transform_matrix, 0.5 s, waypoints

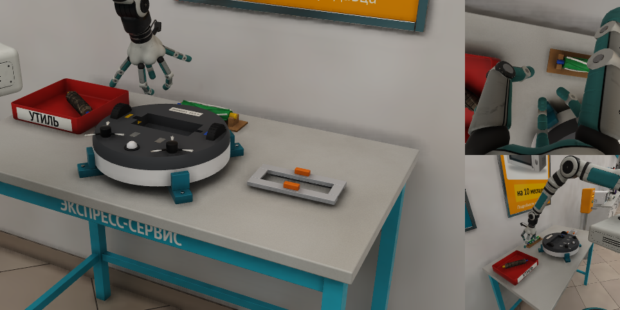R 723 232 950, 34 10 -94, -41 -88 -24, 56, tips 0 -36 147, 112 -36 130, 21 29 146, -21 29 146, -113 -36 129. Base. Camera -336 -1115 1561, 64 63 -44, 71 -71 1
matrix: 0.850 -0.406 0.336 0.723 -0.461 -0.882 0.101 0.232 0.256 -0.241 -0.936 0.950; gripper: 0.056; thumb: 0.000 -0.036 0.147; index: 0.112 -0.036 0.130; middle: 0.021 0.029 0.146; ring: -0.021 0.029 0.146; little: -0.113 -0.036 0.129
base: 0.000 0.000 0.000

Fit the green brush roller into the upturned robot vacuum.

matrix: 0.449 -0.818 0.360 0.781 -0.891 -0.441 0.111 0.146 0.068 -0.371 -0.926 0.944; index: 0.114 -0.037 0.128
base: 0.000 -0.001 0.000
